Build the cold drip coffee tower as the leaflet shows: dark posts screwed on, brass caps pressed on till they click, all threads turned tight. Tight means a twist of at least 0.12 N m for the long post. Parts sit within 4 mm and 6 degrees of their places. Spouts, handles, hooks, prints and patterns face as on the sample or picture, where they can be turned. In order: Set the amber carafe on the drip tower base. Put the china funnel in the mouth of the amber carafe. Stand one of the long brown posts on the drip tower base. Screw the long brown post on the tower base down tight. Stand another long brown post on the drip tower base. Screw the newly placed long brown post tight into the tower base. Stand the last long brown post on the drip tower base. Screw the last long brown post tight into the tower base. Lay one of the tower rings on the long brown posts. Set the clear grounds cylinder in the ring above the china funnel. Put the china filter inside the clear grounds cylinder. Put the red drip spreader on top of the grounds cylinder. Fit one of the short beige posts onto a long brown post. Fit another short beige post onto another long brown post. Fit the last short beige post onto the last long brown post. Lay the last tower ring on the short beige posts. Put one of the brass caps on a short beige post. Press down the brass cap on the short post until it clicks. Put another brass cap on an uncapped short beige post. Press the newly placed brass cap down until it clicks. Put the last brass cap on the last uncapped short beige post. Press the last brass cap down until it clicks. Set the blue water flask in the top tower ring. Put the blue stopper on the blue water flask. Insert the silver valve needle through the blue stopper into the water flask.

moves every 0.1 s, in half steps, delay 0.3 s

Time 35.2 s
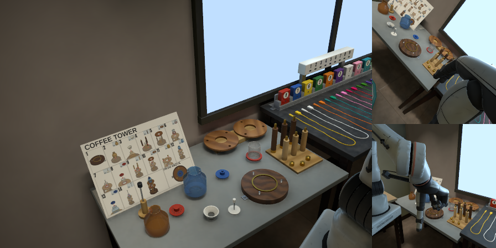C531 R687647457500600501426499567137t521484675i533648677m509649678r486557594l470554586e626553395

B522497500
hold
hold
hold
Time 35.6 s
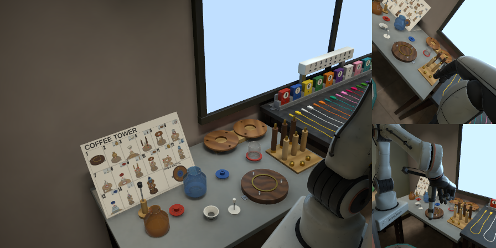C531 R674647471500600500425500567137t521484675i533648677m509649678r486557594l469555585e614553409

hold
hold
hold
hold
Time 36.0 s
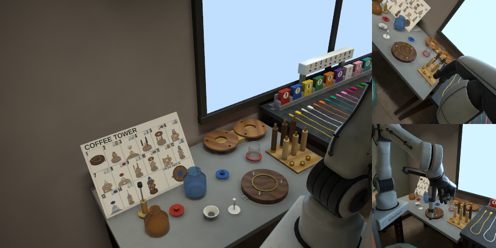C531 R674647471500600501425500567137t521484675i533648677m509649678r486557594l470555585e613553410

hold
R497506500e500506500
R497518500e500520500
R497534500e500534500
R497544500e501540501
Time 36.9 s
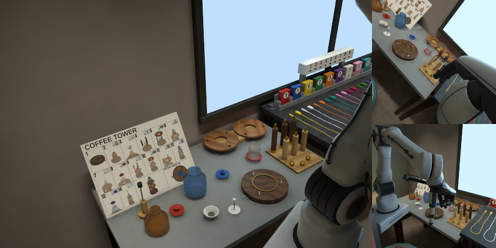C531 R674656471500600501425499567137t521484675i533648677m509649678r486557594l470555585e613559410

R497538500e500542500
R497540500e500542500
R497540500e500540500
R497538500e500540500
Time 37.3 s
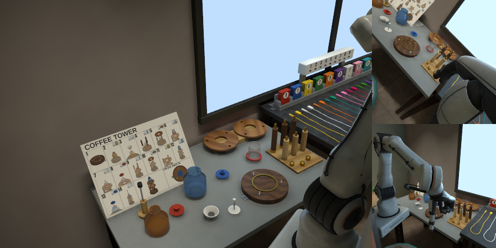C531 R674665471500600501425500567137t521484675i533648677m509649678r486557594l470555585e614568410

R497534500e499540499
R497522500e496536499
hold
hold
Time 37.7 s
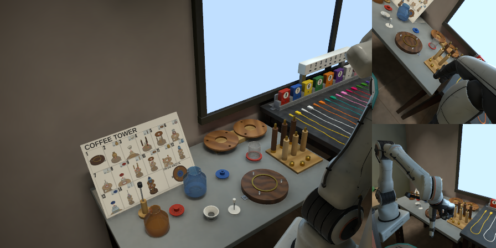C531 R674674471500600501425500567137t521484675i533648677m509649678r486557594l470555585e614577410

hold
R499502499
hold
R494500500t500503501i501494501m500497500
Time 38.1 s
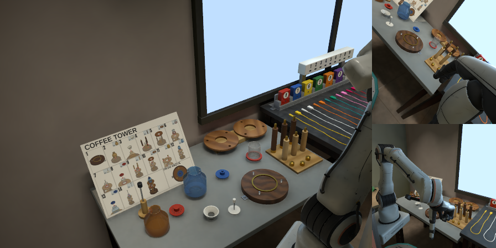C531 R674676471500600501425500567137t521484675i533648677m509649678r486557594l470555585e613582410

R472496497t500508501i501489501m500492500
R445490496t500512501i500486500m500488500
R422486493500496500500t500512500i500489500m500488500
R407486492500490500500t500511500i500489500m500488500
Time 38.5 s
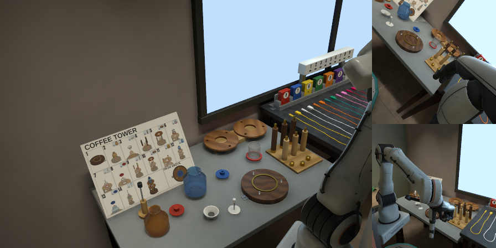C531 R673676471500600501426499567137t521486676i534644678m509647678r486557594l470555585e613582410

R395490492500484500500t500512500i500487500m500488500
R388494491500478500500t500513500i500488500m500488500
R388500491499472501500t500512500i500488500m500488500
R391502491499470504500t500511500i500488500m500488500
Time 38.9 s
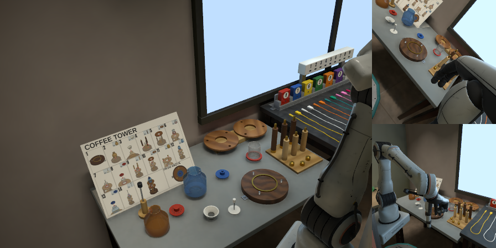C531 R656674469501600501422500563106t521502677i534627678m509631678r486557594l470555585e601578405

R391504491499468504500t500510500i500495500m500488500
R392504492500468503500t500510500i500495500m500495500
R392506492500468503500t500503500i500497500m500495500
R388506491499466504500t500503500
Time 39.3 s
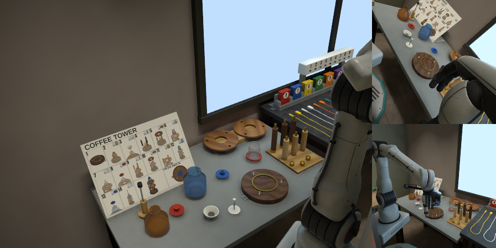C531 R632674467501600501411501546075t521517677i534611678m509615678r486557594l470555585e587576398

R392504492499468504500t500501500m500498500
R390504492500468503500t500509499i500495499m500495499r499501497l501501497
R388506491500468503500t500501500i500499500m500499500r499500500l501500500
R392506492499468504500i500501500r500500501
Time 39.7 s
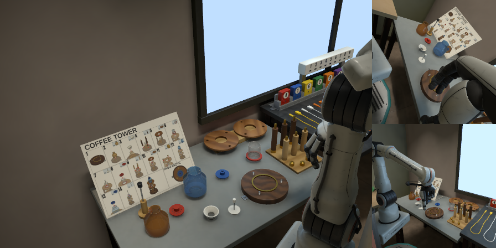C531 R609675465501600500403501522063t521524677i534608678m509609678r486557594l470555585e579576390

R391506491500466506500
R391504491500468506500t500499500
R391504491501468504500
R391506493501468504500
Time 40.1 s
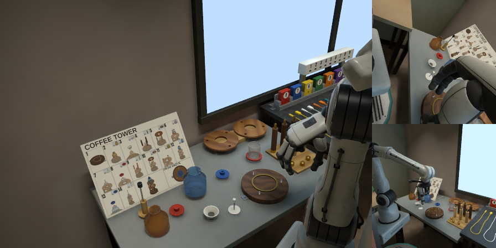C531 R585677464502600500400502498060t521526677i534607678m509607678r486557593l470555585e577577382

R390506492499468504500
R391504493499468504500
R390506492500468506500
R392504492500468506500
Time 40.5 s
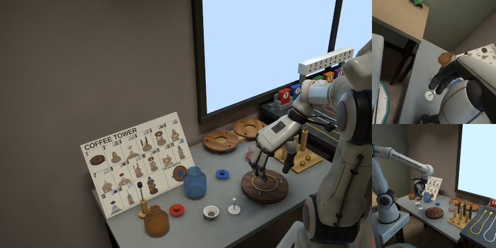C531 R561678462502600500403502474061t521526676i534607678m509607678r486557594l470555585e582577379

R392504492500468506500
R390504492500468506500
R391506493501470504500
R391506493501470504500
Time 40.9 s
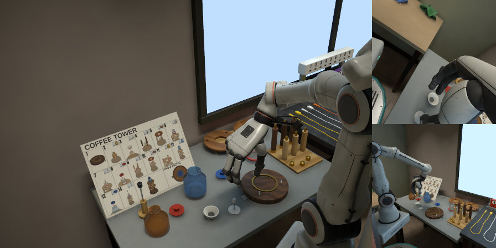C531 R538679460502600500413502451061t521526676i534607678m509607678r486557594l470555585e586576387

R390506492500468506500
R390506492500468506500
R391506493499468504500
R391506491499468504500
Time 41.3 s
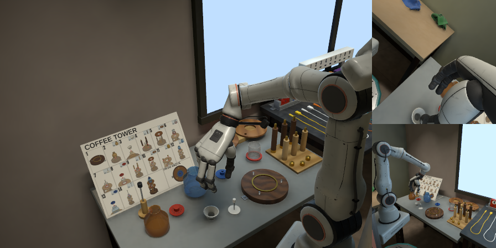C531 R514681458502600500427502432061t521526676i534607678m509607678r486557594l470555585e582576400

R392510492499468504500
R390512492499470504500
R390518492500474503500
R395522492501482504500
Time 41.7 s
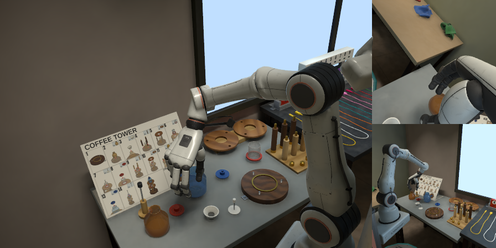C531 R490682456502600500446501416061t521526676i534607678m509607678r486557594l470555585e569579414

R407532492501488504500
R424542495
R455550497500498503500
R484546499
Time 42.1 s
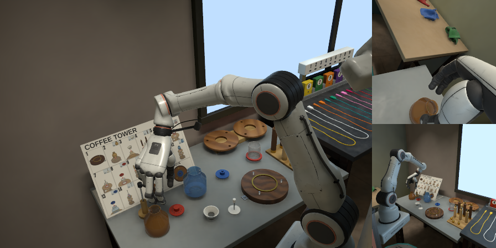C531 R467687454502600500461501408061t521526676i534607678m509607678r486557594l470555585e551587424

R499528501
hold
hold
R503498500500500503500
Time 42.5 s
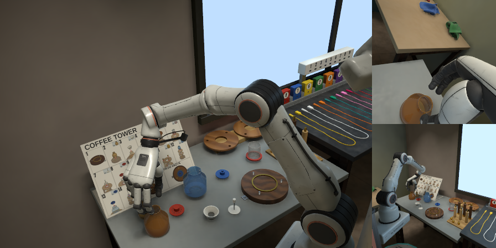C531 R458697453502600500463500407061t521526676i534607678m509607678r486557594l470555585e541593428

hold
hold
hold
hold
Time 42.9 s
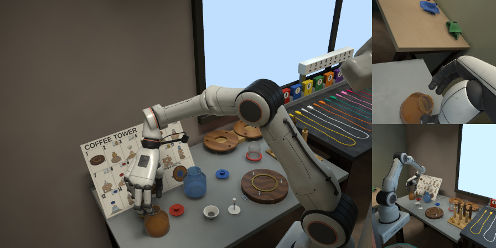C531 R458697453500600500463500407061t521526676i534607678m509607678r486557594l470555585e542593428

R503496500
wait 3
R501516496
R501532493
R503540494
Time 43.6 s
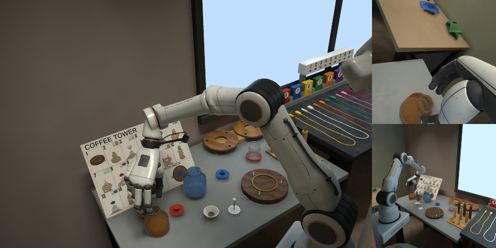C531 R458697453500600500463500407061t521526676i534607678m509607678r486557594l470555585e542593428

R503534497
R503520500
hold
hold
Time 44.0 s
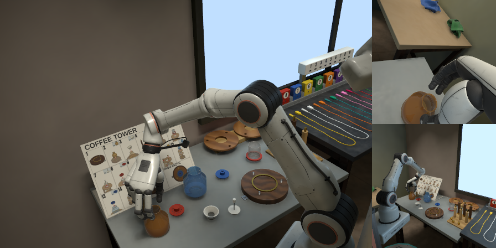C531 R458703452500600500463500407061t521526676i534607678m509607678r486557594l470555585e540595429

hold
R500500500t500503500i500498500m500497500
Rt500505500i500496500m500495500
R500500500i500496500m500495500
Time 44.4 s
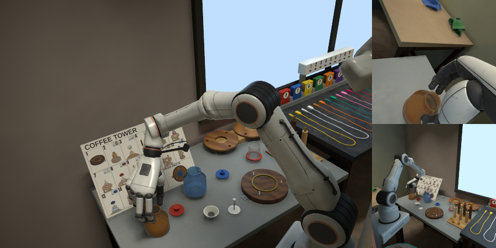C531 R458705452500600500463500407061t521526676i534607678m509607678r486557594l470555585e540595430

Rt500504500i500496500m500495500
Rt500504500i500496500m500495500
Ri500496500m500495500
Rt500504500i500496500m500495500
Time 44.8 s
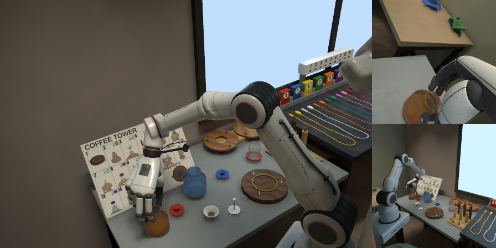C531 R458706452500600500463500407052t521530676i534603678m509602678r486557594l470555585e539595430

Rt500504500i500496500m500495500
Rt500504500i500496500m500495500
Rt500499500i500496500m501500500
Ri500496500
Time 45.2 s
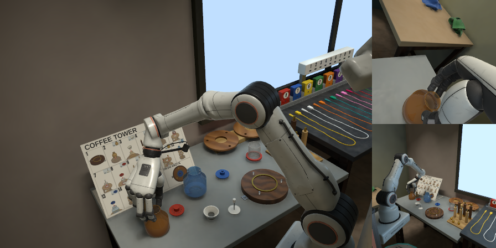C531 R458706452500600500463500407041t522534677i534598678m509596678r486557594l470555585e539595430

Rt500506499i500499500m500497499r500500499l500500499
Rt501513498i499497499m499494498r500500496l500500497
Rt501511498i499499499l501500496
Rt501511498i499497499r500500496l501501496
Ri500496499m500494498r500500496l501501496
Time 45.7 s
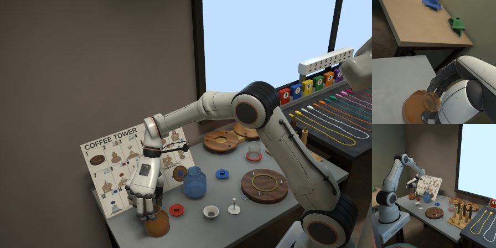C531 R458706452500600500463500407039t521534677i534595678m509595678r486557593l470555585e539595430

Rt500510498r500500496l501501496
Rr500501496l501501497
Rr500501496l500501497
hold
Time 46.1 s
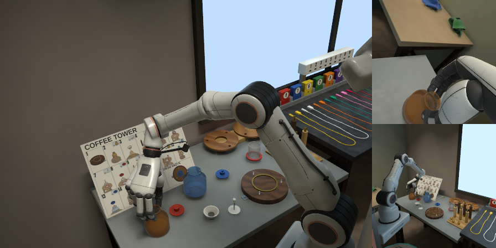C531 R458706453500600500463500407037t522536677i533596678m508594678r486557588l470556580e539595430

Rr499501496l500501497
hold
hold
R503472500r500502499l500501499
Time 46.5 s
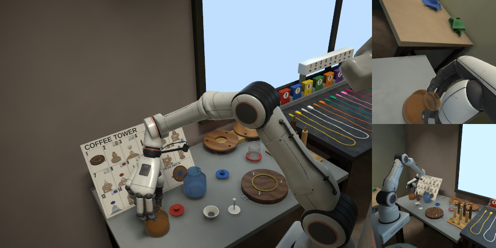C531 R458706453500600500463500407037t522536677i534595678m509594678r487558583l470557575e539595430

R507446501
R524426510501504501500t500512497i499495499l500501499
R547420518500510500500t500513497m500493498r499502499
R571426528500518500500t500515497i499494499m500492498
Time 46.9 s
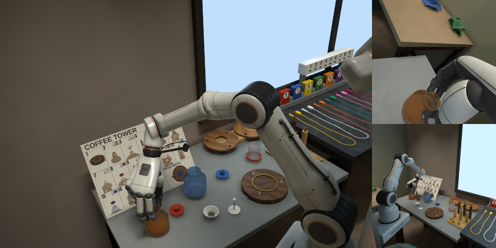C531 R458704453500600500463500407037t522536677i534595678m509594678r486559580l469558573e540595429

R585442534499524499500
R594458539499528499500t501514497m500492497
R598466541499528499500
R599474539500528497500
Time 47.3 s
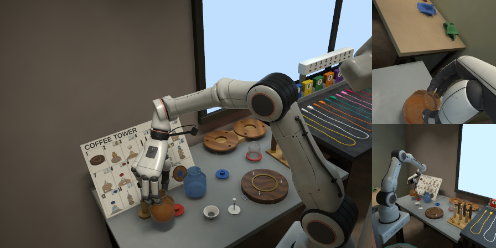C531 R467688456499600501456500410037t521537676i534595678m509594678r486561579l469559572e551587425

R601478541500528497500
R602480542500528497500
R601482541500528497500
R601484541500530497500
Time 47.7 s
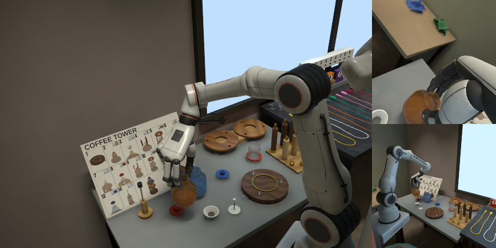C531 R488681465499600500438499421037t521537677i534595678m509594678r485561579l469560572e566581419

R601486541500530497500
R599488542500528497500
R599488542500528497500
R599490542500528497500
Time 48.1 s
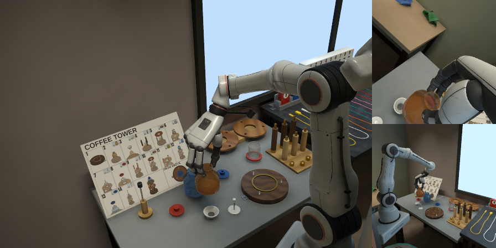C531 R510677474498600500422499437036t521537677i534595678m509594678r485561579l469560572e576578412

R603494543500528497500
R602498542499528496500
R599504542499528496500
R599518542500528497500
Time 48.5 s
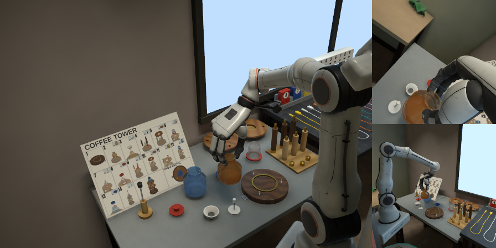C531 R531675483498600500410498456036t521537677i534595678m509594678r485561579l469560572e581577408

R594534539501526496500
R577550534501518496500
R560560525500510497500
R534560514501506499500
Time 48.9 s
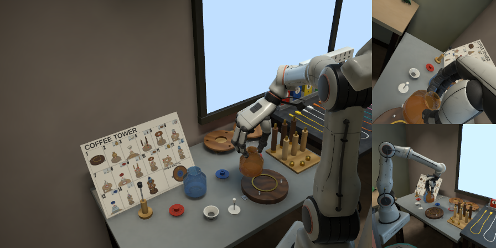C531 R553676493498600500403498476036t521537677i534595678m509594678r485561579l469560572e584577410

R511550506
R500530500
R499508499
hold
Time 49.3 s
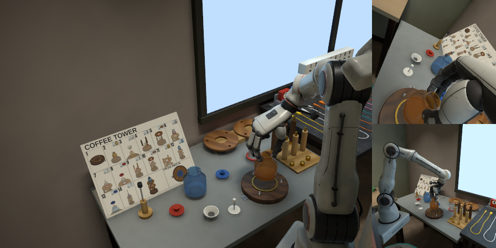C531 R566688498498600499401498486036t521537677i534595678m509594678r485561579l469560572e587578417

hold
hold
hold
hold
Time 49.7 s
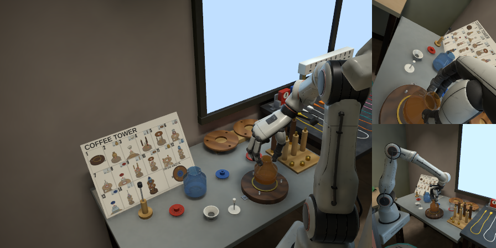C531 R566692499499600500401499486036t521537677i534595678m509594678r485561579l469560572e587579419

R499500499
hold
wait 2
R499508499497500500500
R497518500496500499500
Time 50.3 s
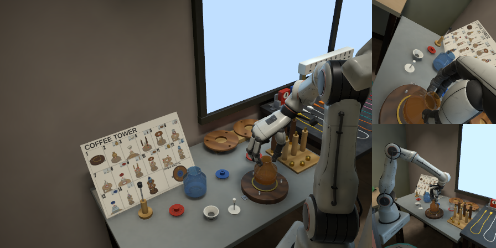C531 R566693499499600500401499486036t521537677i534595678m509594678r485561579l469560572e587579419

R499520501
R500516500499500501500
R501508499
hold
